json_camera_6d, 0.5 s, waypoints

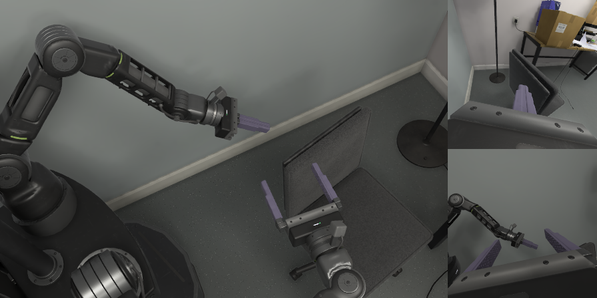R 148 65 1043, -33 -77 54, 94 -32 12, 110. L 115 -61 1339, 91 21 36, -2 88 -48, 0. Camera 1859, -7 -49 -87
{"right": {"position": [0.148, 0.065, 1.043], "rotation": [-0.080, -0.548, -0.833, 0.942, -0.315, 0.117], "gripper": 0.110}, "left": {"position": [0.115, -0.061, 1.339], "rotation": [0.416, -0.429, -0.802, -0.015, 0.878, -0.478], "gripper": 0.000}}

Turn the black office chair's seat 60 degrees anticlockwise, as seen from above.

{"right": {"position": [0.148, 0.066, 1.043], "rotation": [-0.081, -0.547, -0.833, 0.941, -0.317, 0.117], "gripper": 0.110}, "left": {"position": [0.182, -0.018, 1.396], "rotation": [0.472, -0.405, -0.783, -0.053, 0.874, -0.484], "gripper": 0.000}}
